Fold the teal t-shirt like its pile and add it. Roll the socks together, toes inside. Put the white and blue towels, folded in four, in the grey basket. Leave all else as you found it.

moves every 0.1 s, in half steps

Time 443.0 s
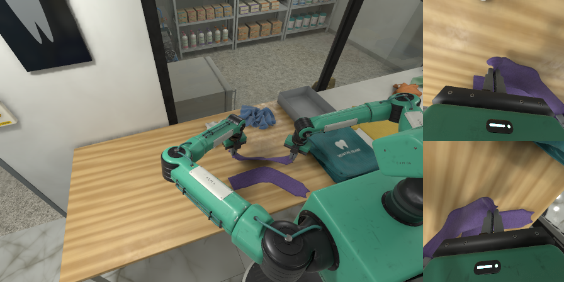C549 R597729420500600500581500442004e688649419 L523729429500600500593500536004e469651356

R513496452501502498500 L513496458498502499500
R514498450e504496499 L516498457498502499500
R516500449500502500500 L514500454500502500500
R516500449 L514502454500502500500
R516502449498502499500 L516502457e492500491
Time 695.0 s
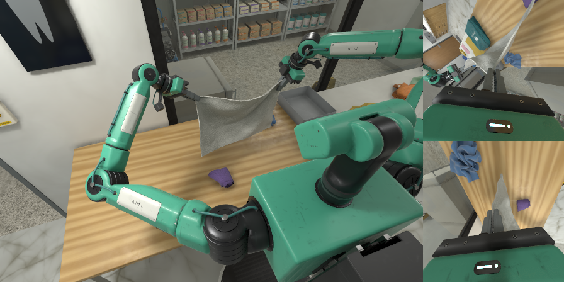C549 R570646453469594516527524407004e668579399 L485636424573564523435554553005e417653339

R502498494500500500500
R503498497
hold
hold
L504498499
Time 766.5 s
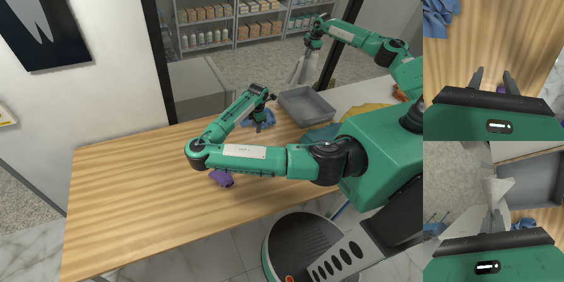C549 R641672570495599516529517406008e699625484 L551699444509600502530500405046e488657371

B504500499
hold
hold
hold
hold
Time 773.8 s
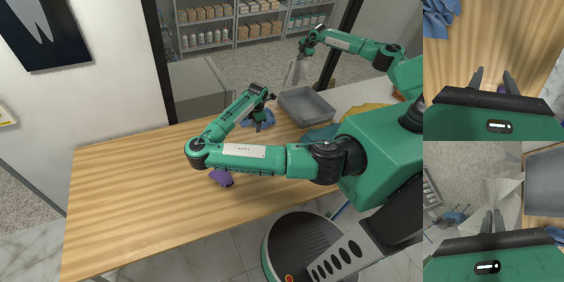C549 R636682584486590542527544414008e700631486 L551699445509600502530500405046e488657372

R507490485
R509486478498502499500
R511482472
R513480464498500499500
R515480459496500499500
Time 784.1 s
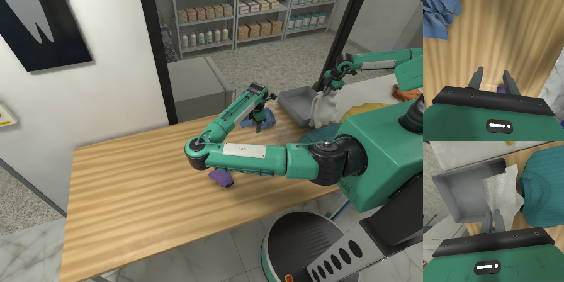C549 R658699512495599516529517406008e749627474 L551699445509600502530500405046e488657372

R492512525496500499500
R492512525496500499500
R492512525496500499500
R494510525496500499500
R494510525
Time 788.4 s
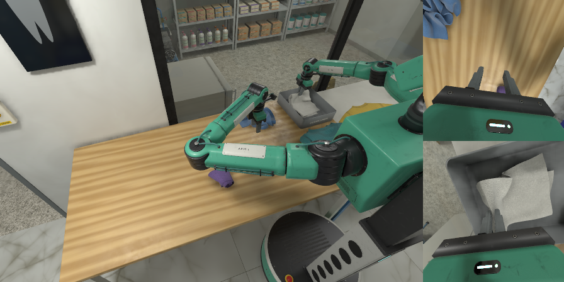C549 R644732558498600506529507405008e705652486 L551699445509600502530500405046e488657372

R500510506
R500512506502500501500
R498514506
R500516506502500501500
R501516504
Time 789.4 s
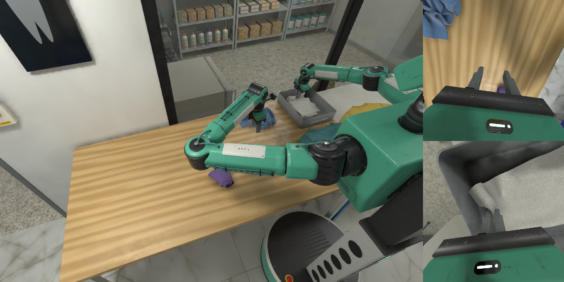C549 R643741561497600508529509405008e699658485 L551699445509600502530500405046e488657372

R503504499
R503502499
hold
hold
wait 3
R504500495
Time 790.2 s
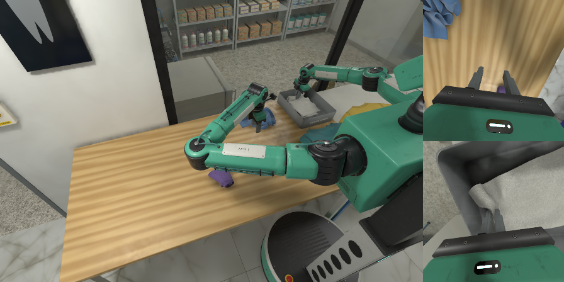C549 R643742561497600508529509405008e698659485 L551699445509600502530500405046e488657372

hold
hold
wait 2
R501498496
R501496496500500500504
R503496497
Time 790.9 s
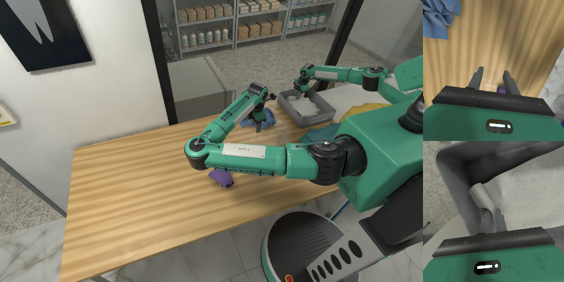C549 R643741561497600508529509405012e699658485 L551699445509600502530500405046e488657372

hold
hold
R503498499500500500505
hold
hold
R501496496
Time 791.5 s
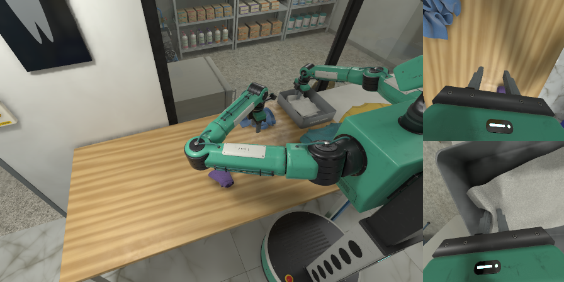C549 R643741561497600508529509405017e699658485 L551699445509600502530500405046e488657372

R501496496502500501506
hold
R503498499500500500500
hold
R503496499
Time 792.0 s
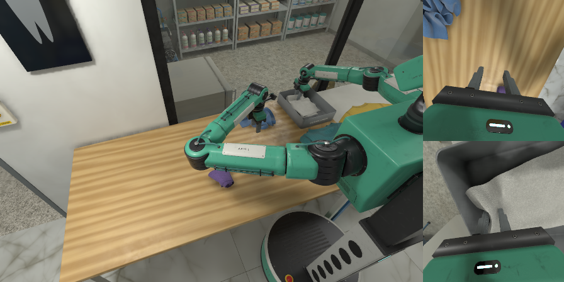C549 R643741561497600509529509405023e699658485 L551699445509600502530500405046e488657372

R503490499
R502482501
R501476504
R501472504500500500503
R500468500502500501500
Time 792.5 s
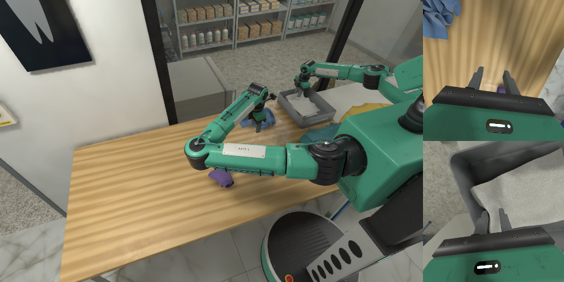C549 R643736562497600509529509405026e699656485 L551699445509600502530500405046e488657372

R501464498
R503462497504500501500
R501462496504500501500
R504462495504500501500
R504464495504500501500
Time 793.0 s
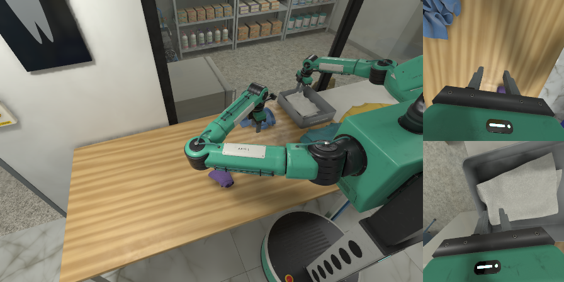C549 R643726562497599512529513405026e704650486 L551699445509600502530500405046e488657372

R504466493504500501500
R505468491504500501503
R504468489e511476499
R505472485
R507470483
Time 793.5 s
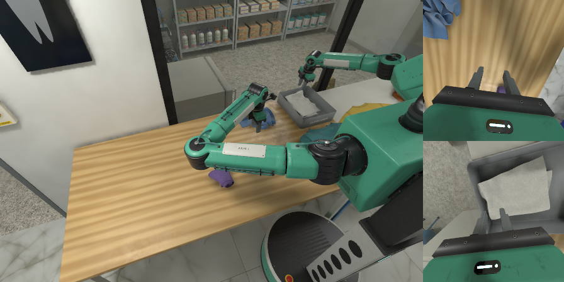C549 R644719560496599515529515406029e710643486 L551699445509600502530500405046e488657372

R508472481
R508470480501500503500
R510474476502500501503
R508474473
R509474471
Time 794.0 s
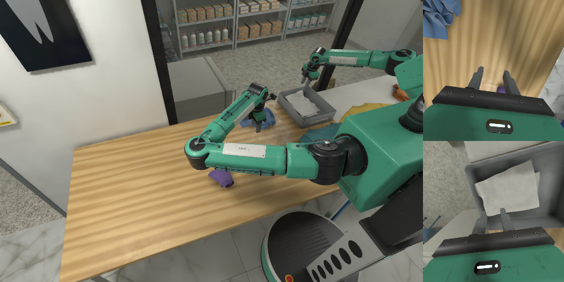C549 R646711554496599516529516406032e717638485 L551699445509600502530500405046e488657372

R510476468501500503500
R513476466
R513476466
R511480466500500500503
R509484469
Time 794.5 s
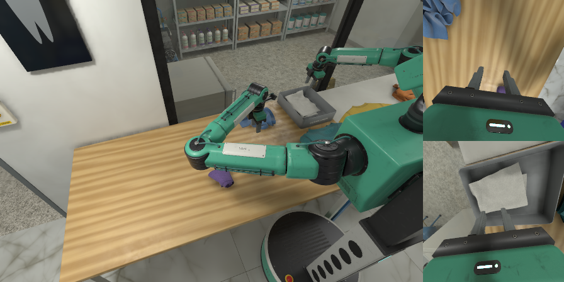C549 R648706546495598517529517406035e726633483 L551699445509600502530500405046e488657372

R508488475
R508490481500500500500
R506494487
R502496492
hold
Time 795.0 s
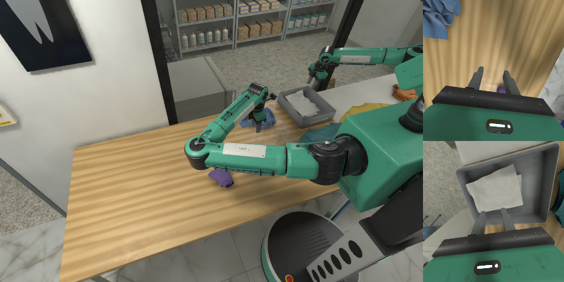C549 R649704542495598517529518406035e730632482 L551699445509600502530500405046e488657372

hold
hold
hold
R500496494 L502500507
R497494489500502500500 L501500517501500503500
R495492484500504500500 L498502527
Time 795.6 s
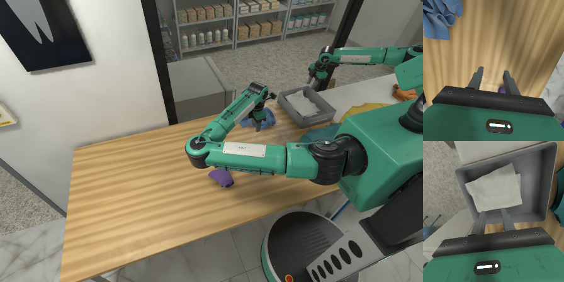C549 R649703540495598517528518406035e730631482 L551699448508600503530500405046e489657374

R491490476500506500503 L498506535503500503500
R488488471497506501500 L499510544505500506500
R487488469497506501500 L498510547505500506500
R485490468497506501500 L497512549505500506500
R483490467497506501500 L497514551505500506500
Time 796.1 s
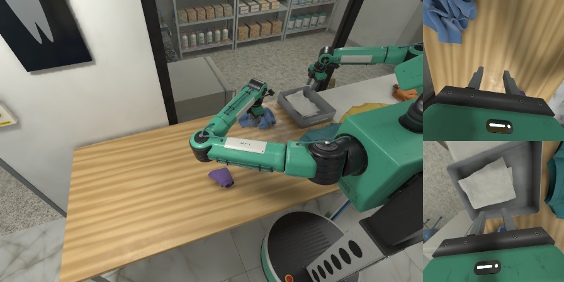C549 R645701533495599515522516404038e730630482 L550702461504600506530505405046e492659383

R481490467497508501500 L497516549505500506500
R480490469498508499503e485488502 L498518547505500506500
R480490469500506500500 L497518545505500506500
R482492469499506502503 L497518545505500506500
R482496469497508501500 L497520545505500506500
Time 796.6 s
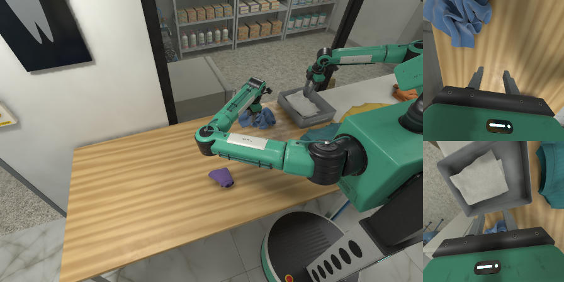C549 R639699525496599514516515402042e727627482 L549708474499600509529509405046e496662392

R482496471497508501500 L497522543505498504500
R480498471497506501500 L496522541503498503500
R478498470498506499500 L498524539503500503500
R477498472498508499500 L498526539
R477498472497508501503 L497528537
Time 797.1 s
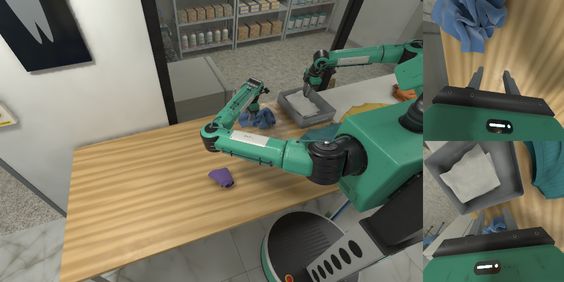C549 R633699517496599513509513401042e723626483 L548715486496599511530512405046e501665399

R477500472497508501500 L497530537e517504526
R477502472498508499500 L498532535e520506529
R477500474498508499500 L499534535
R477502474497508501500 L498538533
R475504471496508501500 L498538533
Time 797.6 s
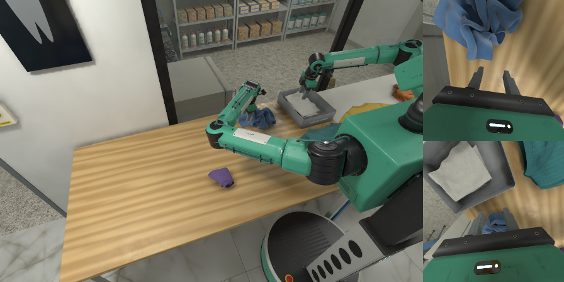C549 R626700510497599510501510401045e718626484 L547725496496599511529512405046e506668406

R477504474496508499503 L499538531
R479504479498506499500 L500536527
R483504482499506502500e479498502 L498532520
R486502483499504502500 L500522515
R490500486500502500500 L501514509
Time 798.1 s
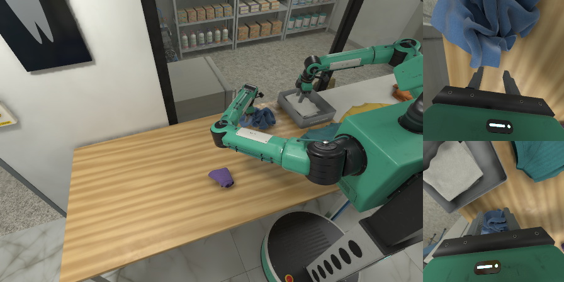C549 R621701505497600509496509400048e713626484 L546734503496599512529512405046e511672410

R496500492500502500500 L501506504
R501500498 L500502500
hold
hold
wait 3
R502498501 L501496498
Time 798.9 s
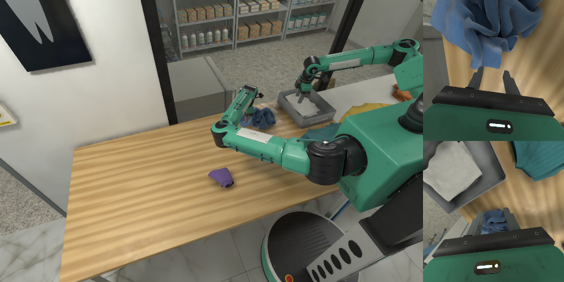C549 R620701505497600509495509400048e712626484 L546735503496599512529512405046e511673411

hold
hold
hold
R501498498 L501504498
L501510498
L499516497
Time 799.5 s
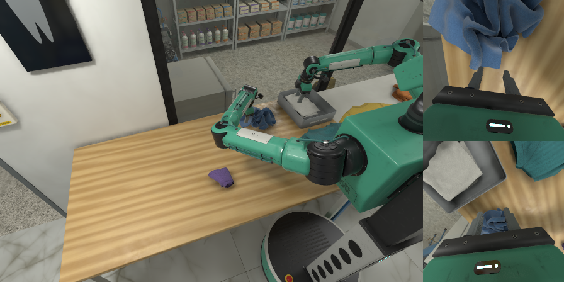C549 R620701505497600509495509400048e712626485 L546736503496599512529512405046e512673411

L499520497
L499526497
L498530499
L498528499
L499524497
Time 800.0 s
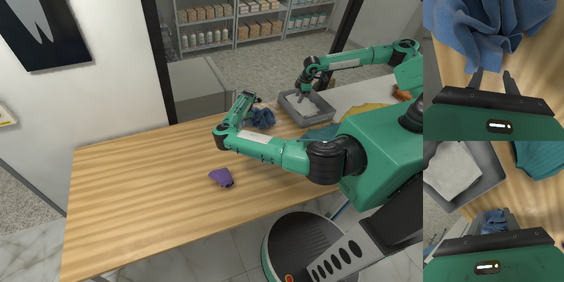C549 R620701505497600509495509400048e712626484 L545744503496599512529512405046e513677410

L499516497
L501510498
L501504498
hold
hold
L501502498
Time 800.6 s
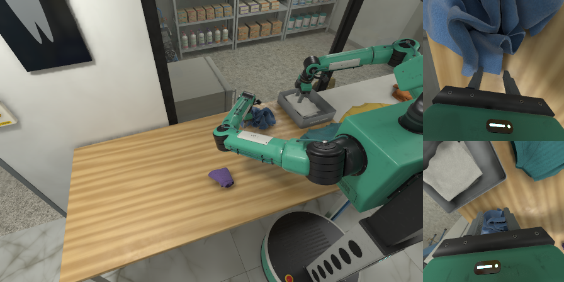C549 R620701505497600509495509400048e712626484 L544747503496599512529512405046e513678410

L503508499
L503512499
L501512498
L501510498
L502506501
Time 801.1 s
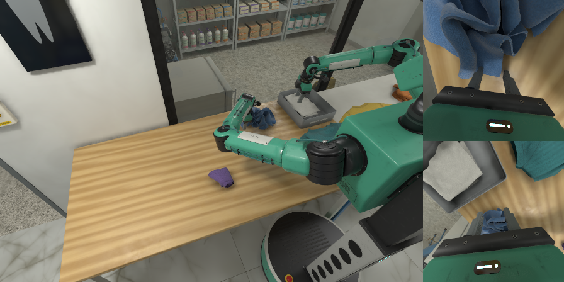C549 R620701505497600509495509400048e712626484 L544749503496599512529512405046e514679410

hold
hold
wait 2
L501504498
hold
hold
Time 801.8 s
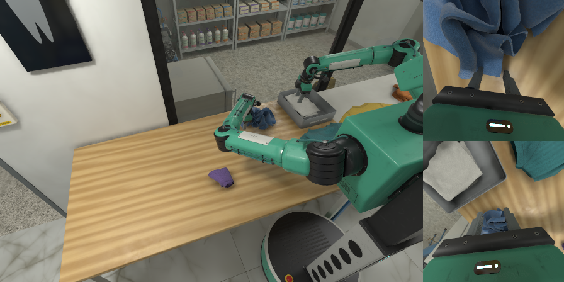C549 R620701505497600509495509400048e712626485 L544749503496599511529512405046e514679411

L503502499
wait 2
L502502501500500500497
L501504503
L499502504503500499494
L499502504
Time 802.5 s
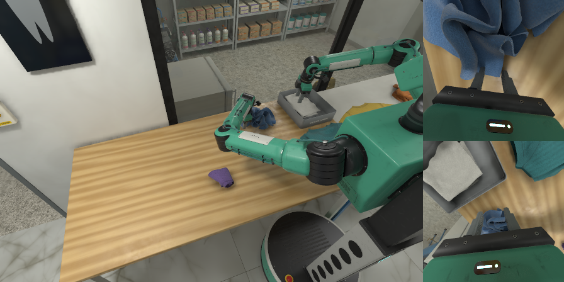C549 R620701505497600509495509401048e712626485 L544750503497599511529511405039e515679411

L499502504502500501494
L498502506
L498502506502500501495
L498502506
L499502504502500501494
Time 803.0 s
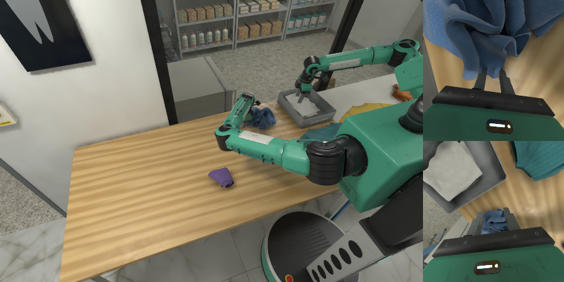C549 R620701505497600509495509401048e712626485 L544750505496599511529512405023e515680412

L499502504
L499502504502500501495
L498502506
L501502504500500500495
L501502504
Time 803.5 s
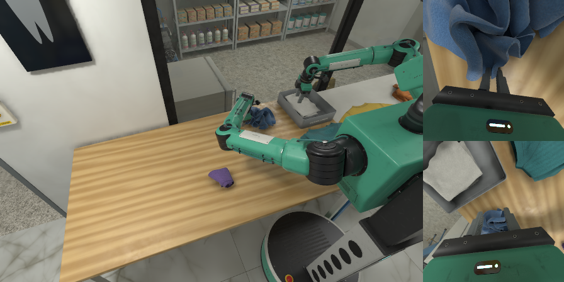C549 R620701505497600509495509400048e712626485 L544750506496599511529512405014e516680412

L499502502500500500496
L499502502
L499504502500500500496
L499504502
L499504502
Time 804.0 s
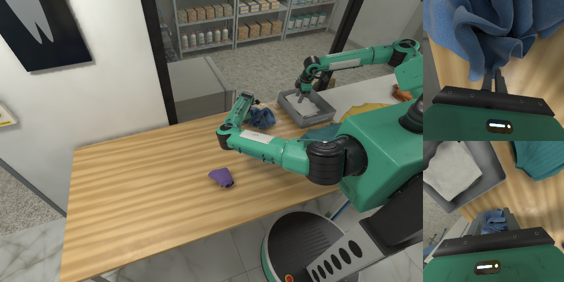C549 R620701505497600509495509401048e712626485 L543750507496599511529512405007e517679413

L499504504
hold
hold
R501498498 L501502498
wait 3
L501496498
L499490497
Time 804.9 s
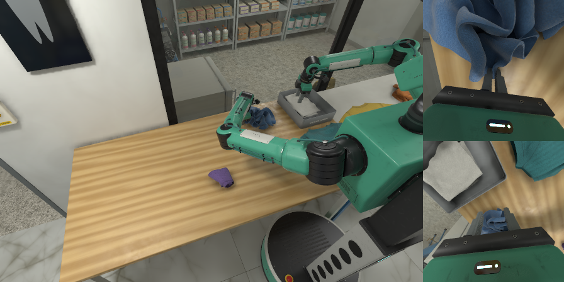C549 R620701505497600509495509400048e712626484 L543750508496599511529512405007e517679414

L497484495498500499500
L495476494
L496468492499500497500
L496464492497500497500
L494466492
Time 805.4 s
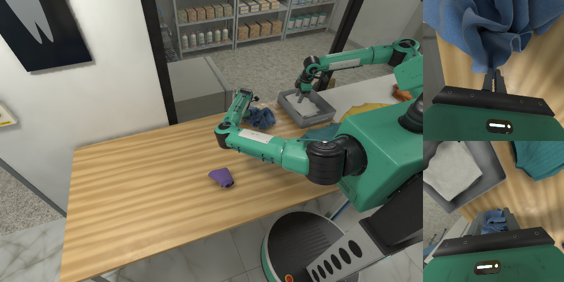C549 R620701505497600509495509400048e712626484 L542743507498600509530510405005e515677413

L492470491499500497500
L488474490499500496500
L485474487502500494500
L484476485502500492500
L480476483502500492500
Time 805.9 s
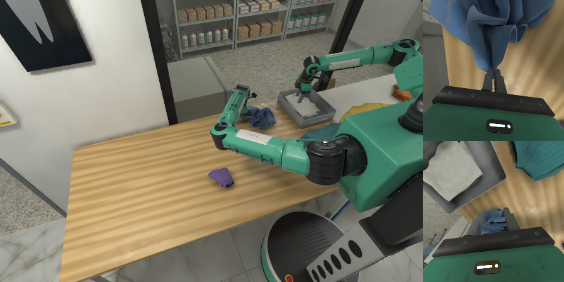C549 R620701505497600509495509400048e712626484 L538736504502599510530509405005e510674409

L478478483502500492500
L476480482502500492500
L477480480502502494500
L477480480502500494500
L477484480502500492500
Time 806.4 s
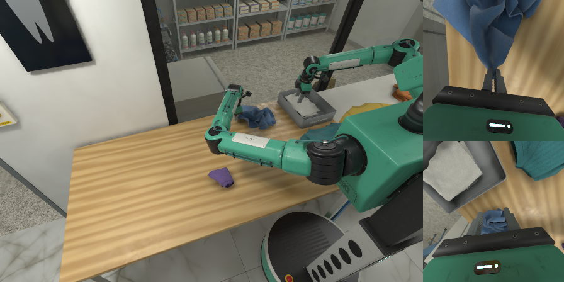C549 R620701505497600509495509400048e712626484 L532731499509599512530509405005e505673402

L475484480502500492500
L475484480500500494500
L479486481497502495500
L479488481497500495500e490490486
L477488480498500493500
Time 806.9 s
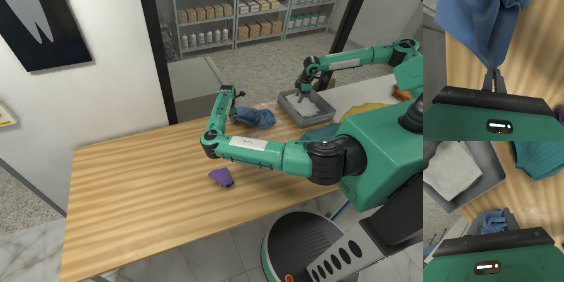C549 R620701505497600509495509400048e712626484 L525728494515598512530507405005e500671396

L475486478
L477488478497500495500
L477490480498500493500
L477490480498502493500
L475490478497502495500
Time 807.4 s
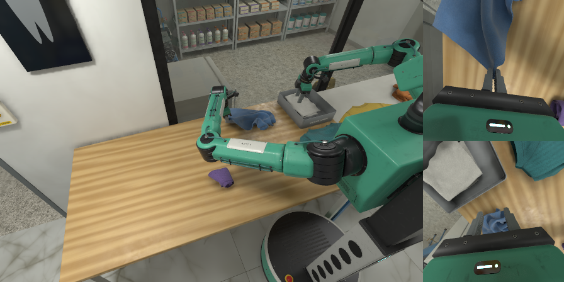C549 R620701505497600509495509400048e712626484 L518725489521597510530503405005e497670390

L475492478497500495500
L479494479
L483494482499500496500
L487496488
L492498491499500497500
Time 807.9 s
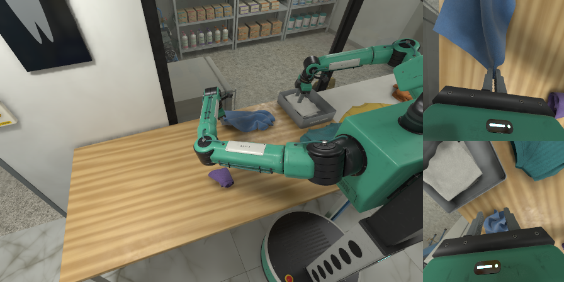C549 R620701505497600509495509400048e712626484 L512724484525597509530501405005e495669386

L498498493
hold
hold
L503496499
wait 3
L504496499
hold
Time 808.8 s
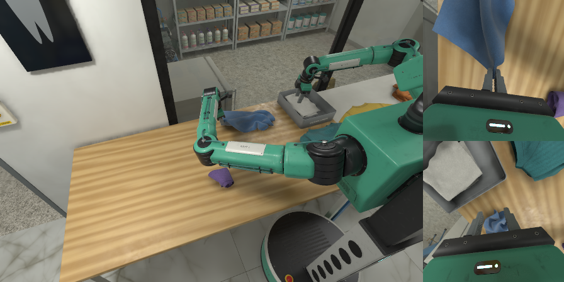C549 R620701505497600509495509400048e712626484 L511724484525596508530500405005e495669386

hold
L503498499
hold
L501498496
L500498492
L498498487
L495500482
